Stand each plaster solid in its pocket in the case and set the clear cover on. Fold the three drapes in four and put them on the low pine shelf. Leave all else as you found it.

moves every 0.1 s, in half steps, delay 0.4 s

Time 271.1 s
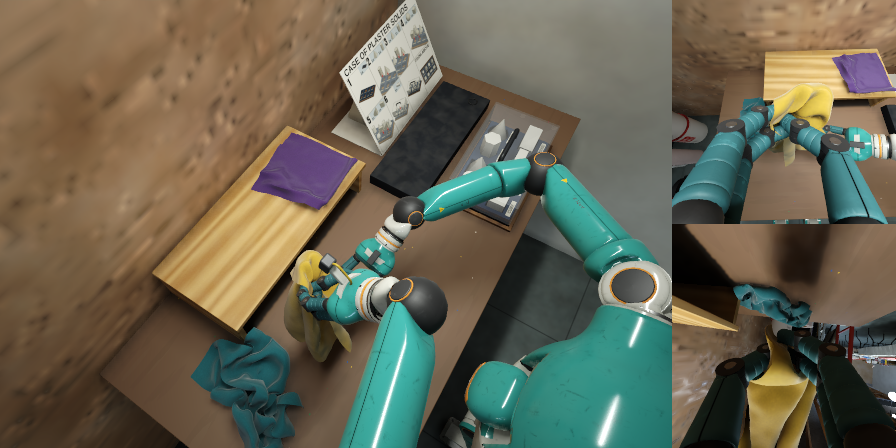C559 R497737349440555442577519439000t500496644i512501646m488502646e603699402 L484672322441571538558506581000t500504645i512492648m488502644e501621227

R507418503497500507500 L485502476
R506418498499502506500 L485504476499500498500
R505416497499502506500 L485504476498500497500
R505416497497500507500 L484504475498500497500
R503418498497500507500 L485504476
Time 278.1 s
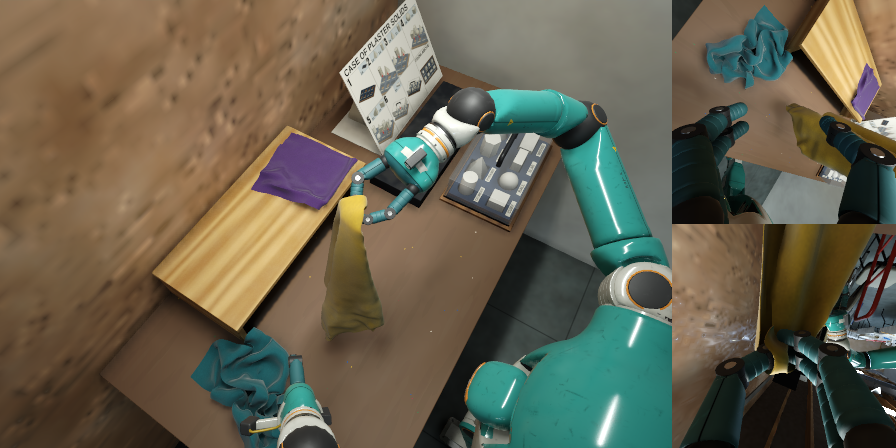C559 R501648346425535444566534433000t500496644i512501646m488502646e606663402 L476698288481586548495450586080t500549645i512452647m488452647e497643185

L502522506511488472500
L500522507511488472500
L501522509511490472500
L500524512512488474500
L502522511512488474500
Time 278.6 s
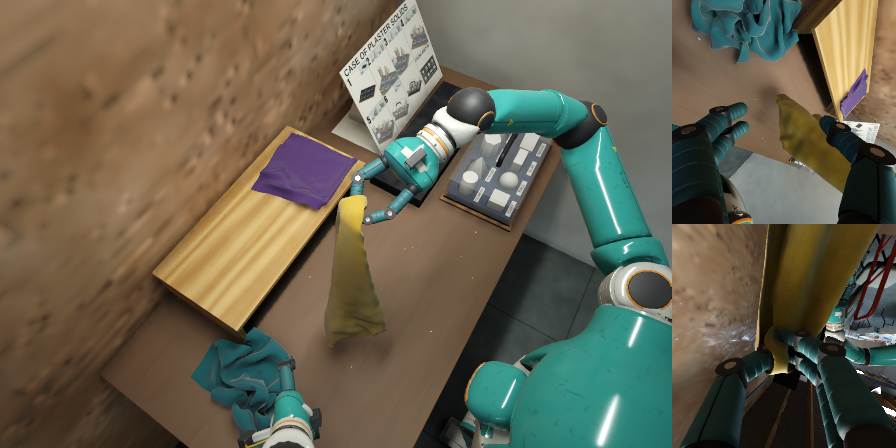C559 R501648346425535444566534433000t500496644i512501646m488502646e606663402 L477704289496582557470445578080t500549645i512452647m488452647e496648183

L501522509512488471500
L499522510512488471500
L501520509509490477500
L502516506508492483500
L502508503505496490500
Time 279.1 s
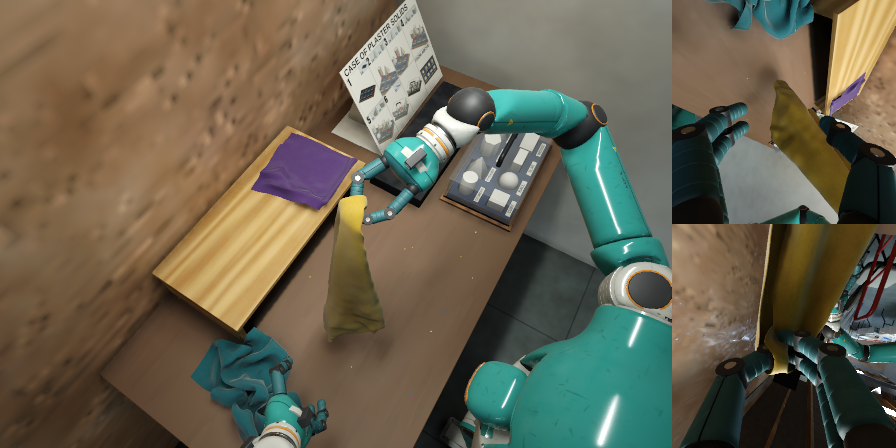C559 R501648346425535444566534433000t500496644i512501646m488502646e606663402 L478710292510575565447448568080t500549645i512452647m488452647e494652183

hold
L500500500
hold
hold
hold
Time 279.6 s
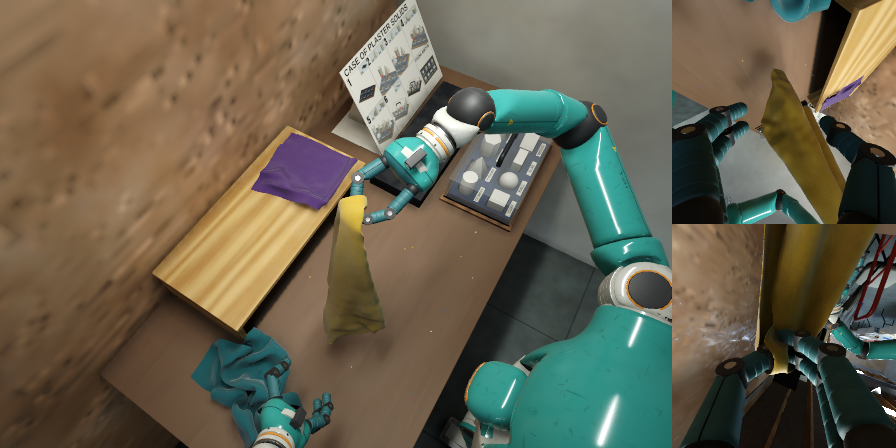C559 R501648346425535444566534433000t500496644i512501646m488502646e606663402 L478714294517568572434454560080t500549645i512452647m488452647e492655183

hold
hold
hold
hold
hold
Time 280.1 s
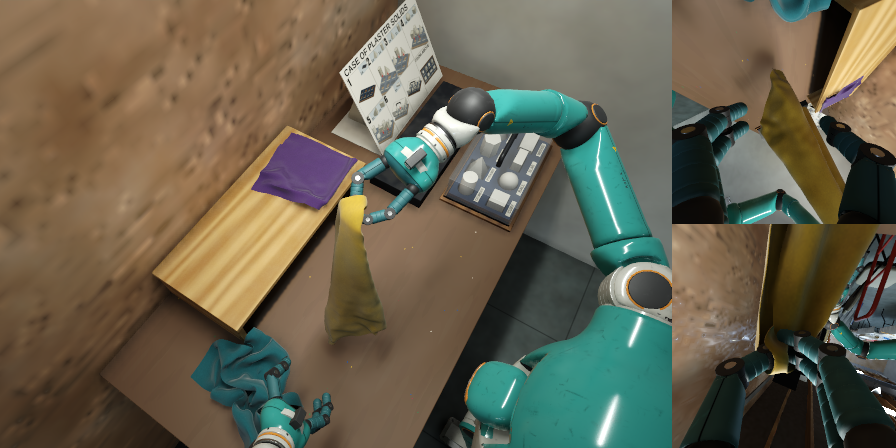C559 R501648346425535444566534433000t500496644i512501646m488502646e606663402 L478714294517568572434454560080t500549645i512452647m488452647e492656183

hold
hold
hold
hold
hold
